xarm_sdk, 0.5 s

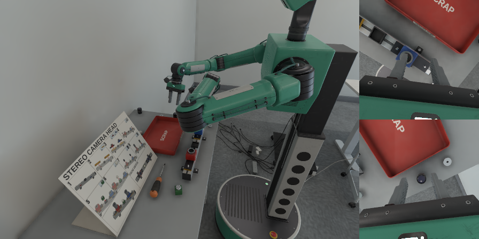R 642 -89 135, 9 26 -96, 95 -31 0, 48. L 459 76 157, 28 13 -95, 41 -91 0, 47. Base. Camera 313 1031 744, 21 -82 -54, -97 -25 -1
right.set_servo_cartesian([642.2, -88.6, 135.2, 179.8, -15.8, 71.8])
right.set_gripper_position(373)
left.set_servo_cartesian([459.0, 76.1, 156.7, -179.8, -18.0, 24.0])
left.set_gripper_position(363)
base.move(0.0, 0.0, 0.0)

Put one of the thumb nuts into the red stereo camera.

right.set_servo_cartesian([716.5, -96.6, 77.9, 179.9, -2.2, 99.9])
left.set_servo_cartesian([409.2, -26.9, 116.1, -180.4, -4.8, 28.3])
